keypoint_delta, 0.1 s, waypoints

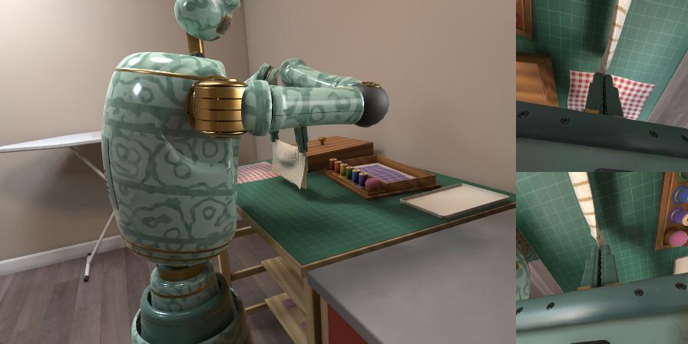R 113 222 1035, 6 100 1, 94 -6 33, 2. L 39 222 1241, 4 100 2, -95 4 -32, 2. Base. Camera 1164, -2 26 96, 100 8 0

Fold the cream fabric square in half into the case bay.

R534471508518500505510498501 L535472506519499507511497504 B500500499
